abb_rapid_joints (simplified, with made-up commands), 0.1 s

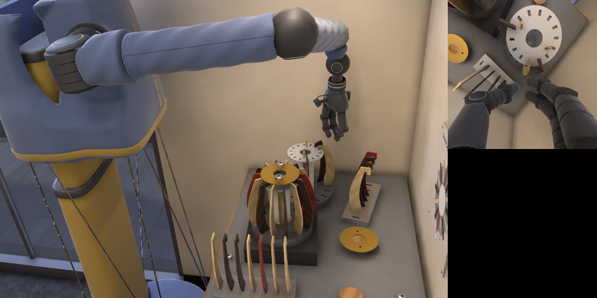R joints 97 4 -110 85 -70 9 56, 762 161 257, -1 3 -100, -44 90 3, 11, tips 0 -17 176, 15 16 178, -15 16 178. Torso joints 889. Base. Camera 677 -1302 1071, -19 84 -51, 98 16 -10
MoveAbsJ [96.8,3.5,-110.0,84.9,-69.8,9.2,55.8], v10, fine, tool0;
g_MoveTo 10.7;
Set_thumb [0.0,-17.3,176.3];
Set_index [15.2,15.8,178.1];
Set_middle [-15.2,16.0,177.7];
Set_torso [889.4];
Set_base [0.0,0.0,0.0];

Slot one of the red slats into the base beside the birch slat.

MoveAbsJ [97.8,1.7,-113.1,77.1,-69.8,12.2,69.7], v400, fine, tool0;
g_MoveTo 12.2;
Set_thumb [0.0,-17.7,176.3];
Set_index [15.2,16.6,177.9];
Set_middle [-15.2,16.5,177.7];
